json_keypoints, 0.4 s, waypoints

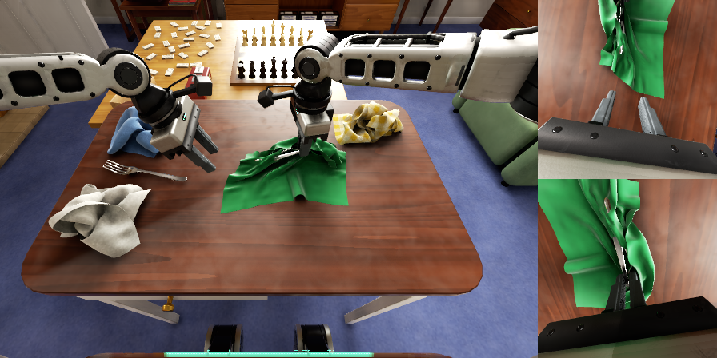R 496 -78 846, 0 0 -100, 98 19 0, 9. L 445 122 873, 0 -43 -90, -100 0 0, 40. Base. Head 0 54. Camera 113 0 1260, 58 0 -81, 0 -100 0
{"right": {"points": [495.4, -78.2, 966.4, 481.5, -80.9, 846.4, 509.6, -75.5, 846.4]}, "left": {"points": [445.4, 173.3, 981.3, 415.5, 121.9, 872.9, 475.3, 122.0, 872.8]}, "base": [0.0, 0.0, 0.000], "head": [0.000, 0.950]}

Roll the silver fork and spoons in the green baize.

{"right": {"points": [495.4, -78.0, 966.4, 485.7, -80.0, 846.4, 505.3, -76.2, 846.5]}, "left": {"points": [450.8, 219.5, 1004.4, 420.8, 168.1, 896.0, 480.6, 168.2, 895.9]}, "base": [-0.1, 0.0, 0.000], "head": [0.002, 0.952]}
